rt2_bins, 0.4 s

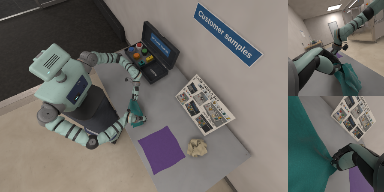R 543 46 42, 1 0 -100, 86 51 1, 0, tips 14 37 102, 18 48 105, 4 47 105. L 416 155 152, -14 -55 -82, -69 65 -32, 0, tips 13 -37 102, 18 -47 105, 3 -46 103. Base. Camera 696 -250 1207, -18 40 -90, 93 37 -2

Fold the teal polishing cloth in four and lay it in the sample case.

0 145 126 160 122 128 154 255 128 128 128 128 128 128 128 128 128 126 122 132 155 107 152 255 128 128 128 128 128 128 128 128 128 128 128 128
